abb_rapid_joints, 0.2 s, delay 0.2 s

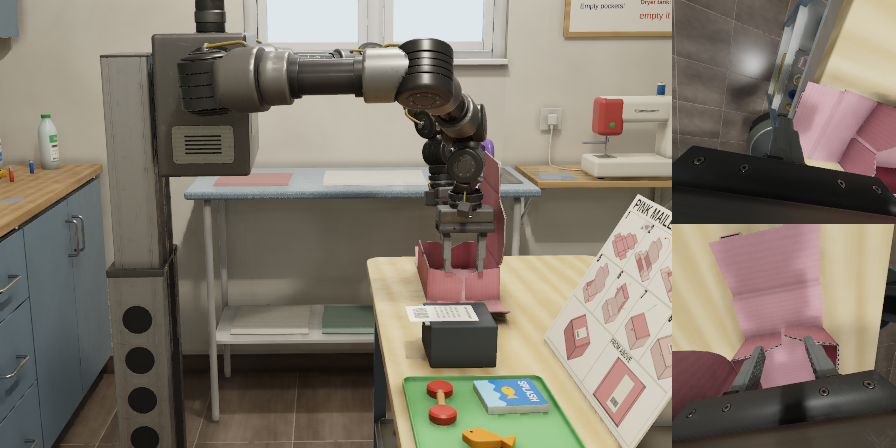R joints 95 15 -120 86 -62 6 71, 552 -157 918, 0 -1 -100, -100 0 0, 55. L joints 92 28 -126 82 -45 11 -31, 583 240 881, 3 -19 -98, 4 -98 19, 0. Torso joints 807. Base. Camera 229 -1747 1385, 4 97 -23, 100 -4 -1
T_ROB_R: MoveAbsJ [94.7,15.2,-119.7,86.4,-62.3,6.4,71.3], vmax, fine, tool0;
T_ROB_R: g_MoveTo 54.7;
T_ROB_L: MoveAbsJ [92.3,27.8,-126.2,81.6,-45.4,11.5,-30.5], vmax, fine, tool0;
T_ROB_L: g_MoveTo 0.0;
Set_torso [806.7];
Set_base [0.0,0.0,0.0];

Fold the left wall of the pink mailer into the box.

T_ROB_R: MoveAbsJ [94.0,15.0,-120.1,85.4,-61.7,6.0,70.7], vmax, fine, tool0;
T_ROB_R: g_MoveTo 52.5;
T_ROB_L: MoveAbsJ [90.7,25.9,-125.6,76.7,-47.3,14.6,-38.2], vmax, fine, tool0;
T_ROB_L: g_MoveTo 0.8;
Set_torso [804.1];
